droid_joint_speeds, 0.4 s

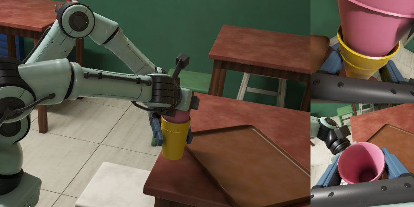R joints -44 34 -5 75 43 41 101, 362 270 239, 6 88 -47, 100 -7 0, 79. L joints 27 9 -5 105 63 73 49, 364 253 135, 47 -81 -36, -87 -50 0, 70. Torso joints 167. Camera 518 -680 682, -20 88 -43, 96 26 8

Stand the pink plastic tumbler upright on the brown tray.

[-0.13, -0.01, -0.10, -0.29, -0.16, 0.22, 0.32, 0.50, 0.01, 0.03, 0.00, 0.01, 0.01, -0.01, -0.04, 0.50, 0.000]
